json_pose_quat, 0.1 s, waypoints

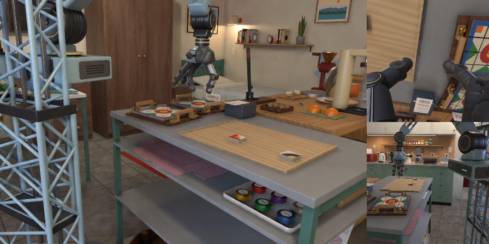R 514 -309 181, 1 -1 -100, 18 98 -1, 60, tips 0 -42 176, 30 124 157, 0 41 178, -30 125 157. Camera -655 -899 373, 84 48 -26, 50 -86 3
{"arm": {"position": [0.514, -0.309, 0.181], "rotation": [0.004, 0.089, 0.996, -0.003], "gripper": 0.060, "thumb": [0.000, -0.042, 0.176], "index": [0.030, 0.124, 0.157], "middle": [0.000, 0.041, 0.178], "ring": [-0.030, 0.125, 0.157]}}

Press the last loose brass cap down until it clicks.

{"done": true}
